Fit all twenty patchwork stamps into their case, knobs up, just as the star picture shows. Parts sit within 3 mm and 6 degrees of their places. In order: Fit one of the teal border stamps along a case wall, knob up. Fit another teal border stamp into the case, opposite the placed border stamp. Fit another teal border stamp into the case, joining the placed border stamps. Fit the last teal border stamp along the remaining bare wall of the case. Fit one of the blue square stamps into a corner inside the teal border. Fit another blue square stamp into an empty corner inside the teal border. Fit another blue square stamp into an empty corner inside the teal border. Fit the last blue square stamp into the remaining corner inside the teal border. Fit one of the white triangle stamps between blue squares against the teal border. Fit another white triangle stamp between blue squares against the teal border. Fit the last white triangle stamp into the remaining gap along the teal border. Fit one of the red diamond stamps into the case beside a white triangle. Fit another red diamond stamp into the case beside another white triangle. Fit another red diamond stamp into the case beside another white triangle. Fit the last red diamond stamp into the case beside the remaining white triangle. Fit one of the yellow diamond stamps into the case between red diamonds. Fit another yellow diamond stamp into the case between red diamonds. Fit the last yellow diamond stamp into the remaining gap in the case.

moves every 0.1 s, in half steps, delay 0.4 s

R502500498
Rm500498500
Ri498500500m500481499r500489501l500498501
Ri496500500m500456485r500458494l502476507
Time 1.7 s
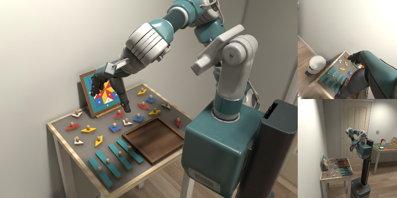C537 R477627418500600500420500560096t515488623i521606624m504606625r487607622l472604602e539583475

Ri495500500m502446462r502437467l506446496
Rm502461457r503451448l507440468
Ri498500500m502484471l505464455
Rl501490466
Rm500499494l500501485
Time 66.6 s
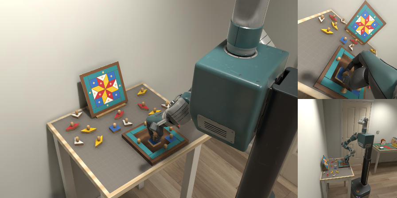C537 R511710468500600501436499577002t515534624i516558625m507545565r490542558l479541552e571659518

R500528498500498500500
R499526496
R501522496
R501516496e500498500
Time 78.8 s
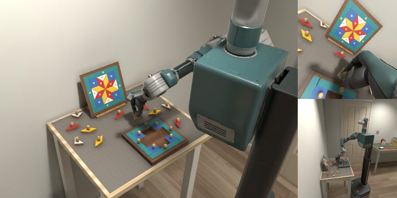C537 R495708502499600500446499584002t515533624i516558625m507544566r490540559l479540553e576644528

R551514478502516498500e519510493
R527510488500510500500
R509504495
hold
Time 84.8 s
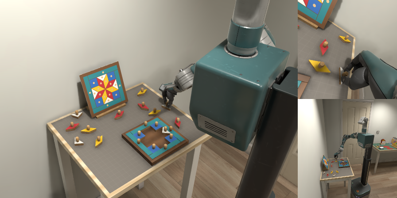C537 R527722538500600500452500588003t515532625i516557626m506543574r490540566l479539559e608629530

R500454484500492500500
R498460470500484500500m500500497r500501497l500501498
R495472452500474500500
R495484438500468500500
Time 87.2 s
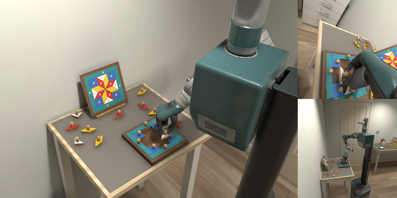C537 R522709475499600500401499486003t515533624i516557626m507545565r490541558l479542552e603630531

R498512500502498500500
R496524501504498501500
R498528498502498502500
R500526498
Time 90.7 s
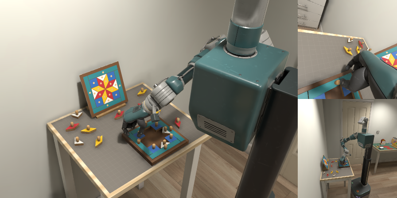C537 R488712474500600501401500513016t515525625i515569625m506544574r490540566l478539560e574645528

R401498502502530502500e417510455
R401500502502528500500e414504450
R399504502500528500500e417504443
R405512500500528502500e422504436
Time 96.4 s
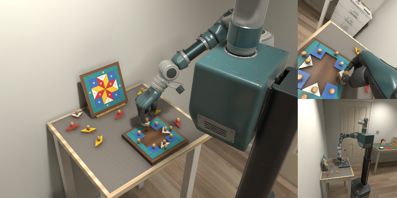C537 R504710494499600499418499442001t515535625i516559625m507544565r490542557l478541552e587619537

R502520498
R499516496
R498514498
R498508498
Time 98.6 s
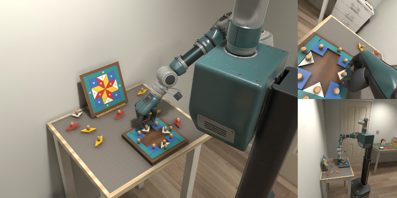C537 R504717494502600500417502444016t515525624i515571625m507542569r490541561l478540555e584623536

R403498459511522508500r500500502
R404498465513524508500r500500502
R407500475513524506500l500500501e423544471
R411500483513524506500r500499501l500499501e423534469
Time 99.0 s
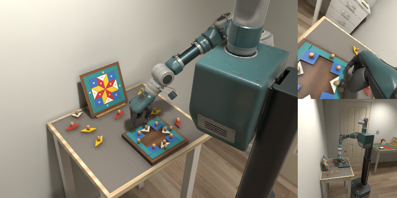C537 R495712491500600504413502450016t515525624i515569626m506543573r490541563l478540557e579625536

R412498494515522506500
R416498504515522504500
R422500517515524504500
R425500529515524504500
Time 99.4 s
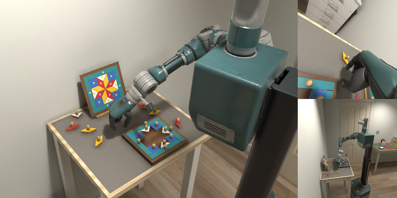C537 R477712484497599511407501463016t515525624i515569626m506543574r490541565l479540559e563637530

R429500541515522504500
R431500552515522504500e447498471
R434500562514522502500
R435500570514522500500
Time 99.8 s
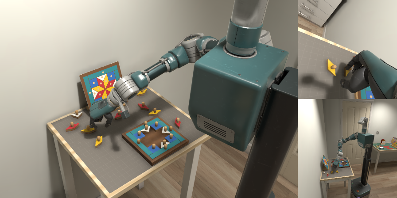C537 R456712486497597523402501482016t515525624i515569626m506543574r490540566l479539560e548642523

R438504578514522500500
R443510579514520500500
R455514565512516500500
R468514547510512501500
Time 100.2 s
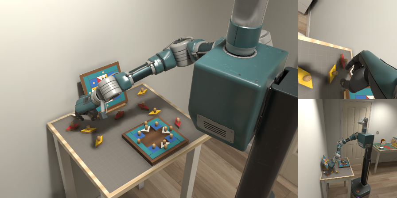C537 R442712495499595532400500497016t515525624i515569626m506543574r490540566l479539560e537642516

R483508525506506501500
hold
hold
hold
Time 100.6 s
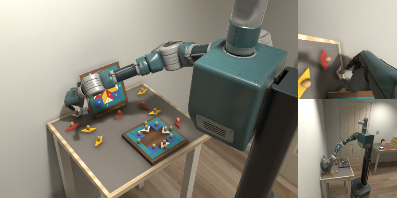C537 R429714512506591541401501513016t515525624i515569626m506543574r490540566l479539560e526642508

hold
R499516496t500502500i500495499e492502489
R499532496t500504500i500493499e489508481
R501532496i500494500
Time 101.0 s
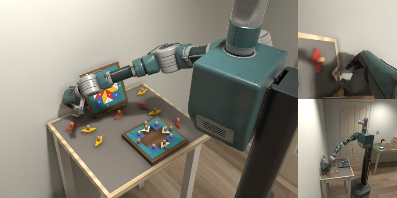C537 R426715518507590544401500517016t515525624i515569626m506543574r490540566l479539560e524643505

R502524498t500504500i500496500
R502512498t500504500i500496500
Ri501495500
Rt500504500i501495500
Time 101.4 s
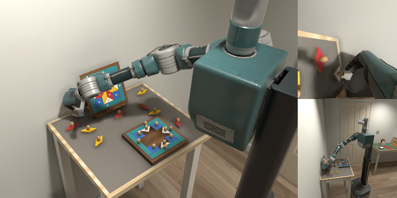C537 R426719517507590544401500517012t515527624i515565625m506543574r490540566l479539560e523644503

Rt500504500i501495500
R502496498t500502499i500497499
R502492498t501506498i501493497m500500498r500501498l500501498
R500482498m500500497r500500497l501500497
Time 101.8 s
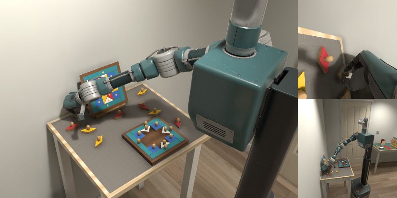C537 R426722517507590544401500517005t515532624i516559626m506543574r490540566l479539560e522645501

R499470496t501508498i501493498m500500497r500500497l501501497
R501460496m500500497r500500497l501501497
R503454495m500500497r500500497
R508456483500492500500m500500497r500500497l500500498
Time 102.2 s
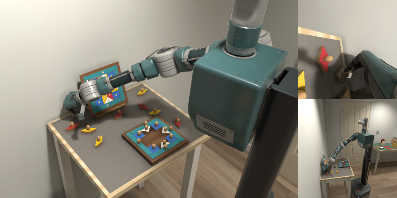C537 R426722517507590544401500517003t515532624i516557625m506544574r490540565l478539559e523645502

R513460466500484500500
R523472448500474500500m500500497r500501498l500501498e527486532
R531482433500466500500e529488532
R534492426500464500500e530494528
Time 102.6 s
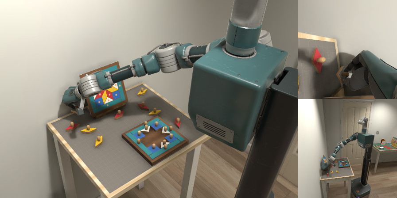C537 R426716517507590544401499517003t515533624i516557626m506544570r490540561l479540556e524642506

R534498426500464500500m500501498r499501499
R536500430500462500500
R539500434500462500500
R540500440500462500500
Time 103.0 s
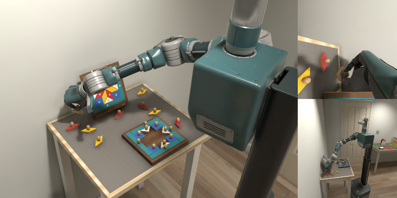C537 R430708507499590544400499499003t515533624i516557626m506544567r491541558l479541553e530639513

R542500443500462500500
R545500447498462498500e521482521
R545498451498464498500e519476521
R549498459500464500500e524476523
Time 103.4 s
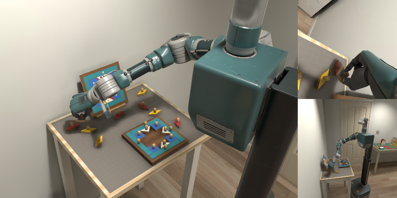C537 R438708492486589542404499471003t515533624i516557626m506545565r490542558l479541553e536639518

R553500462500462500500e525476523
R556500468500462500500e524470523
R557500474500462500500
R560500479500464498500
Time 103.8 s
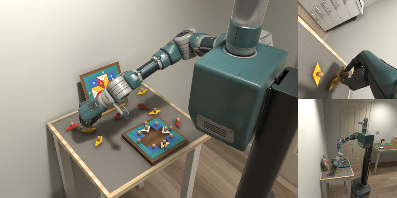C537 R447708481475590536416499446003t515533624i516557626m506545565r490542558l479541553e542636522

R564500485500464498500
R567500488498462500500
R568500492500462500500
R570502496500462498500
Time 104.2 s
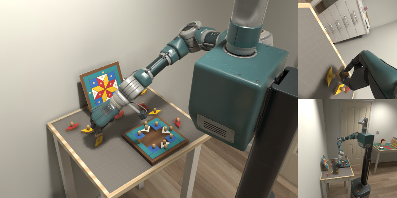C537 R458708474465589528435499424003t515533624i516557626m506545565r490542558l479541553e547630527

R573502500500462498500
R574500506500462498500
R572500508500464498500
R555500506500472500500e498458498
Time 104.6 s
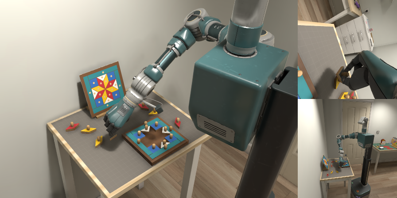C537 R472708472459589517458498409003t515533624i516557626m506545565r490542558l479541553e551619532

R539502504500480500500e519490507
R533502505502484498500e523500509
R531502504502486498500e519496507
R531504504502486500500e521504507
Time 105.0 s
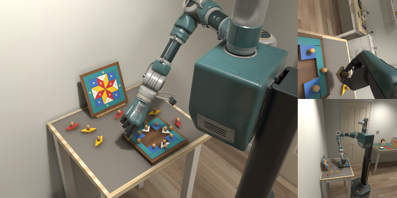C537 R486708472456590506482498402003t515533624i516557626m506545565r490542558l479541553e548602532

R533508503500484500500e521506507
R533512505500484498500e521508507
R523510503500490498500e517508506
Re508504503
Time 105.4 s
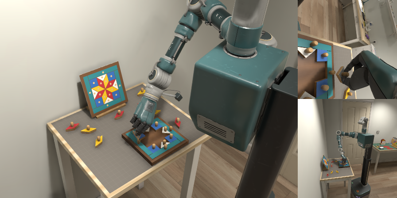C537 R496708474456590499498498400003t515533624i516557626m506545565r490542558l479541553e553601534

hold
hold
hold
hold
